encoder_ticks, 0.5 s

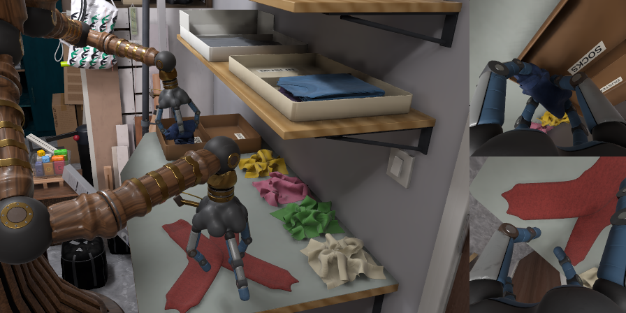R joints 82 59 -96 113 59 -97 21, 549 -429 888, 0 0 -100, 98 18 0, 45, tips 0 -33 179, 146 0 157, 0 32 179, -146 0 157. L joints 85 76 -108 122 61 -75 -45, 545 427 914, 18 0 -98, -4 100 0, 26, tips 0 20 179, 55 0 179, 0 -25 179, -55 0 179. Torso joints 401. Camera 379 -1275 1552, 21 89 -41, 98 -22 3
2981,2716,955,3338,2717,946,2284,45,0,-33,179,146,0,157,0,32,179,-146,0,157,3011,2916,819,3442,2747,1194,1537,26,0,20,179,55,0,179,0,-25,179,-55,0,179,401

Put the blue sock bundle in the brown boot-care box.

2981,2716,955,3338,2717,946,2284,45,0,-33,179,146,0,157,0,33,179,-146,0,158,3061,2930,832,3368,2779,1244,1423,25,0,20,179,55,0,179,0,-24,179,-55,0,179,401
